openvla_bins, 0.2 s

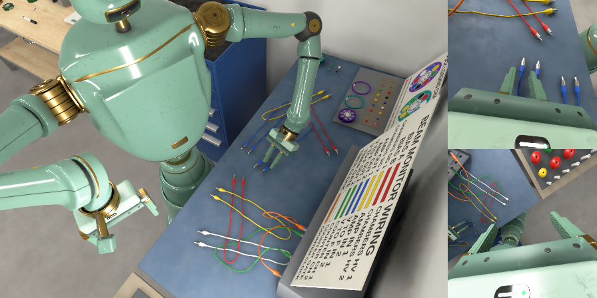R -205 165 630, 11 56 82, -83 51 -23, 110. L 174 51 1112, -42 80 42, -63 -60 50, 28. Base. Camera 993, -11 -56 -82

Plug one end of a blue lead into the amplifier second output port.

128 128 128 128 128 128 255 126 131 128 128 128 126 64 128 128 128
